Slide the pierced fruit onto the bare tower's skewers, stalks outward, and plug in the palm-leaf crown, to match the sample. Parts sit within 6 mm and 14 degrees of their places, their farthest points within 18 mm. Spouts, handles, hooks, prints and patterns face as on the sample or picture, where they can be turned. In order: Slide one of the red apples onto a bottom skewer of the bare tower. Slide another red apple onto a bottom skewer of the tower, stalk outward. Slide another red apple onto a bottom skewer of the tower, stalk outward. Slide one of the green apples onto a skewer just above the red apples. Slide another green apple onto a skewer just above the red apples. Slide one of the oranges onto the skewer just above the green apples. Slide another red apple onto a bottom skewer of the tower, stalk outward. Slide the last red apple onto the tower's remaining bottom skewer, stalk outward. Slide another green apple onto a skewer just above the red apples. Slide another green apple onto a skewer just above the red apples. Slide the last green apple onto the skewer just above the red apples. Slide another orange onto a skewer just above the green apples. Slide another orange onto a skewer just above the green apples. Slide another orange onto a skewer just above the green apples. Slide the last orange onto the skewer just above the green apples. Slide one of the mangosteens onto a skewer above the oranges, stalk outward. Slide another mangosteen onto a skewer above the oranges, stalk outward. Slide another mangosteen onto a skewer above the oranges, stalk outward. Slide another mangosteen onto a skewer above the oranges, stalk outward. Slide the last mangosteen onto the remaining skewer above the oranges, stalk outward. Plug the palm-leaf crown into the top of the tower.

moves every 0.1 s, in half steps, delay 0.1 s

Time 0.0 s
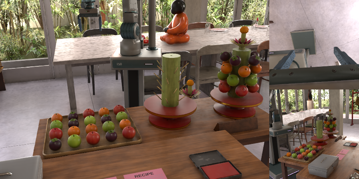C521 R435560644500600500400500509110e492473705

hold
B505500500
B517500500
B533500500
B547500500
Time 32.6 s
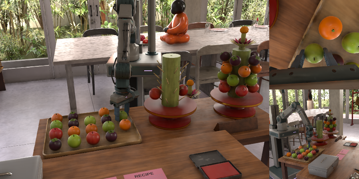C521 R484643519495600504432500426050e491520576

R523436521489514503500
R537438533484524504500
R549444542480528505500
R553448550478530504500
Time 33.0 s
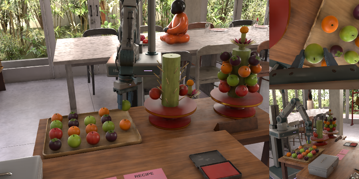C521 R489630523493600496424493435050e496509584

R557448551479532503500
R557448551479532501500
R559450551479532501500
R563452552480532499500
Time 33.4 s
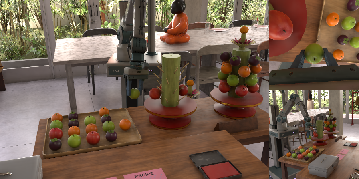C521 R499621532490598485414483452050e508496599

R567452551478532496500
R568454547479530494500
R569458545479530492500
R569462537478530490500
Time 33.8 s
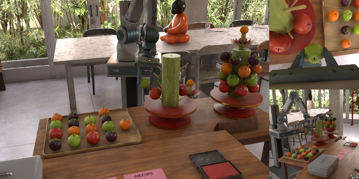C521 R513610544487595471405480478050e519488617

R570464531478530490500
R572468524478530490500
R574472518476528489500
R574476510475528491500
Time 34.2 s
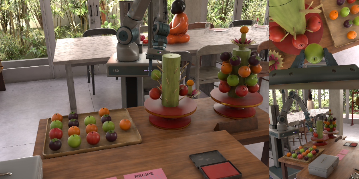C521 R528603550486590459401485502050e530486633

R572478503475528493500
R570480492475528493500e593550571
R566482487473528493500e592560566
R555486480472528495500
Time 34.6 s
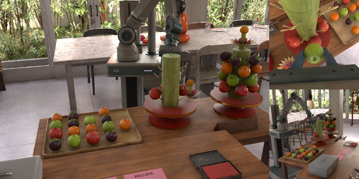C521 R542599550482583447403493523050e546492647

R543490479476526498500
R525496484484516498500
R510498492
hold
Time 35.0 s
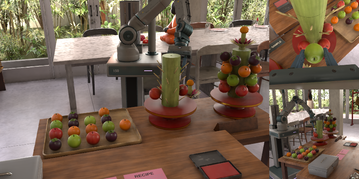C521 R550597546475575439407500538050e561504656

R500500500500500500500
hold
hold
R494510490
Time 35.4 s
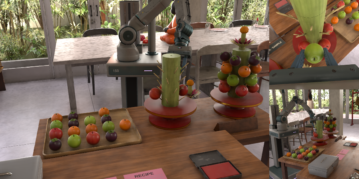C521 R550597546475575439407500538050e561505657

R493520481
R490526475
R490528475
R488526476
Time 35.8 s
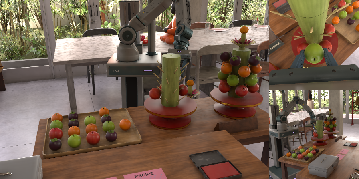C521 R548601543475575439407500538050e562506652

R488528474
R488530474
R490526477
R495514488
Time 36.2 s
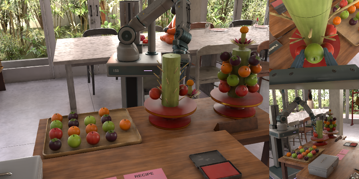C521 R546606539475575439407500538050e563509646

R501504498
R500500500
hold
hold
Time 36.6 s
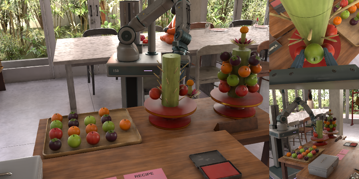C521 R546607538475575439407500538050e563509645

R498500499500500500519
hold
hold
hold
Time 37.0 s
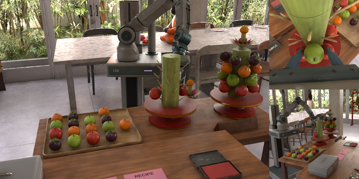C521 R546607538475575439407500538069e563509645

R504492509
R510476523
R507458541504498501500
R496444553510492501500
R469448552516486500500
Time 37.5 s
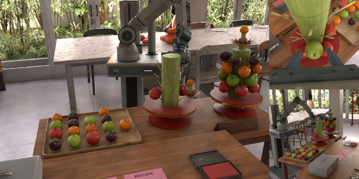C521 R547602542475576440407499537069e562506650

R440460540525480500500
R417478525530476504500
R406488510532474504500
R399498500531474506500
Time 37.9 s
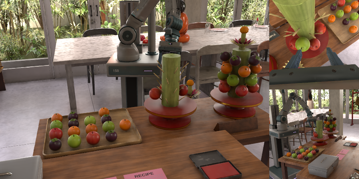C521 R540594550481583447404495527069e543489650

R395504490529474508500
R394512480527474509500
R396516472527474509500
R395522466525476509500
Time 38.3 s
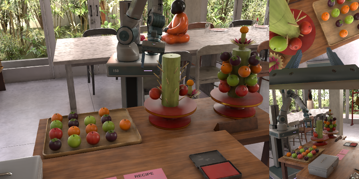C521 R517594549485592464401485504069e523482637

R396526457523474508500
R397532453519474507500
R398534450517472507500
R401536446515472504500
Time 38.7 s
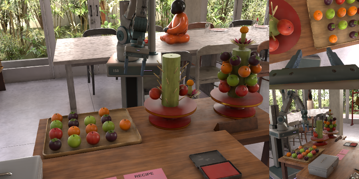C521 R496599540485596476403481483069e513484620

R404538443516472502500
R405540443515470500500
R408542442513468497500
R410544442512468495500
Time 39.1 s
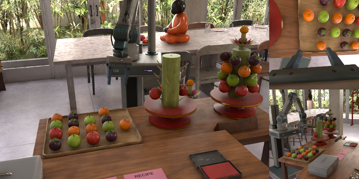C521 R477607529487598485409482462069e502492603

R412548441512468495500
R414550442512468493500e426570430
R418554445513466491500
R431558455513468491500
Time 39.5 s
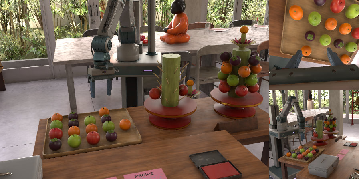C521 R459617517494599492420490441069e487504588

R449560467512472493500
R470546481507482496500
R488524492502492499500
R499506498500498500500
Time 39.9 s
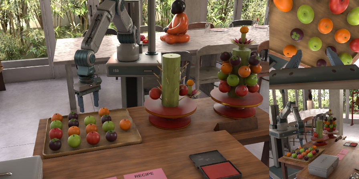C521 R448628510501600499432500427069e475519578

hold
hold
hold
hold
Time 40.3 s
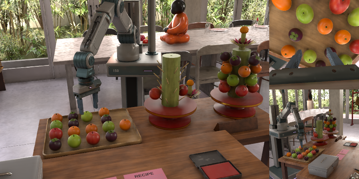C521 R447629510501600500433500426069e475520578

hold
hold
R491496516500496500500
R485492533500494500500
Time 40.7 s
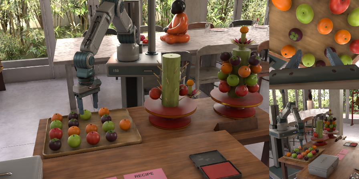C521 R448629510501600499433500426069e475520578

R477490548500490500500
R475494553500488500500
R475504553500486500500
R478518550500486500500
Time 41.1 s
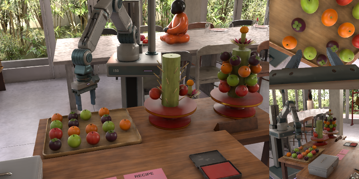C521 R444628518501600499437500422069e472514582

R486540536
R491554518
R498560506
R499556502
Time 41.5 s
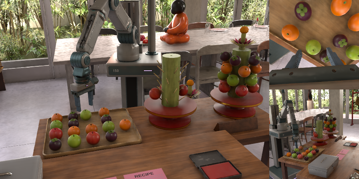C521 R440634525501600499442500418069e468514583

R500546500
R500536500
R500520500
hold
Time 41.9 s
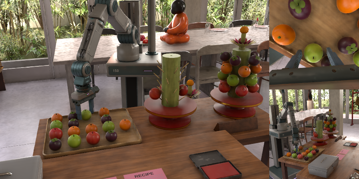C521 R440643525501600499442500418069e467520580

hold
R500500500
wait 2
R500500500500500500477
hold
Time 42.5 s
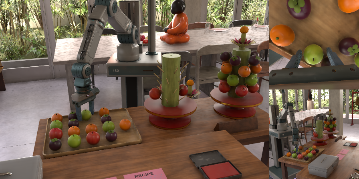C521 R440645525501600499442500418069e466520579

hold
hold
R500496500
R500478500
R502456501e513472514
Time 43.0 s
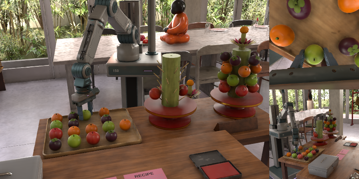C521 R440645525501600499442500418052e466520579

R515436506497500495500e512456526
R534428513495502488500
R559424520491502479500
R578426525488504474500
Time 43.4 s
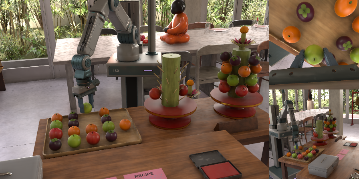C521 R443634526504600497442500419052e468512584

R592430529486504469500
R597434530484504469500
R601438532481504470500
R604440530479504471500
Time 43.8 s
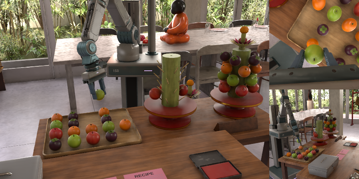C521 R460620532523597487440504420052e466499598

R607444527477504471500
R607448525476504473500
R608454521478504475500
R611456518479504478500e492478544
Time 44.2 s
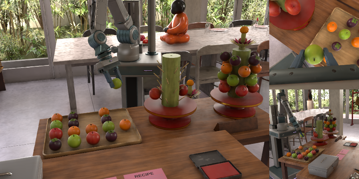C521 R481608538539588472438503422052e464489612

R613460512480504480500e494484531
R612462506482504483500e490492520
R608468500485502486500
R599474496489502489500
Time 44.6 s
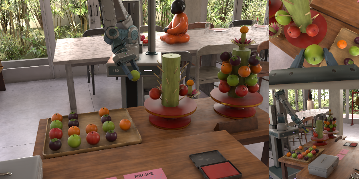C521 R504599540549577459436501423052e462486619

R577484492492502492500
R553494489496500493500e484516481
R525498490497500495500e495510486
hold
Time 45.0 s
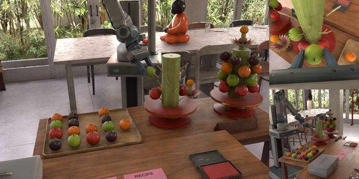C521 R520596539554571455435500424052e458488617

hold
hold
R500500500
hold
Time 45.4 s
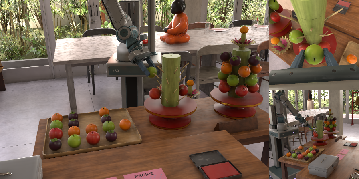C521 R521596539554570454435500424052e459489616

hold
R508512494500500500506e509506484
R518522488e520510470
R524530482e525514461
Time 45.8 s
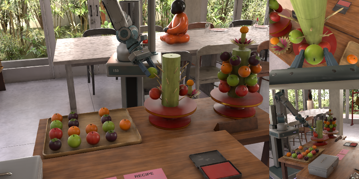C521 R522597538554570454435500424052e459489615

R522528481e526514464
R519526482e532510465
R521528483e540508467
R524528482e539510469
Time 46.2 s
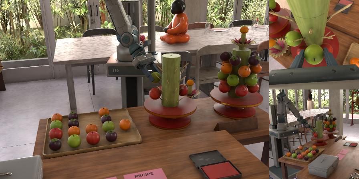C521 R526602535554570454435500424052e464491608

R519524484e534510474
R510512492e522504487
R502502499e513496499
R500500500e508498502
